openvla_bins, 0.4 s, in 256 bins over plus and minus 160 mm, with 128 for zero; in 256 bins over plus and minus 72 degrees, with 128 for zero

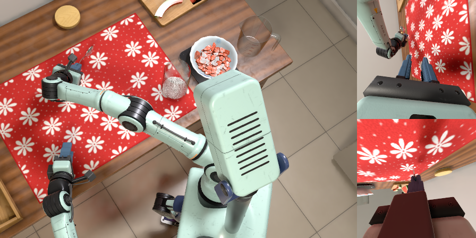R -375 -190 1699, 17 -40 90, -94 -34 2, 1. L -355 100 1472, -6 -63 78, -3 78 63, 28. Camera 1658, 8 -32 -94

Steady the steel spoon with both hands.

104 110 130 133 103 135 0 127 127 129 132 131 124 77
